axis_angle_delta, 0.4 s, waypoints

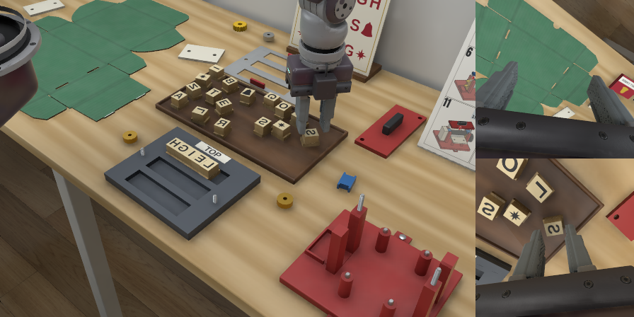R 433 -466 852, -1 1 -100, 43 -90 -1, 30. L 459 198 1052, 0 0 -100, 0 100 0, 94. Base. Camera -277 -563 1396, 71 23 -66, 30 -95 -1

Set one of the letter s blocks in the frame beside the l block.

right position: -0.2 0.0 -2.4; rotation: -0.92 -0.38 0.04 0.4
left position: 0.0 0.0 0.0; rotation: 0.57 -0.82 -0.04 0.1
base: 0.0 0.0 0.0
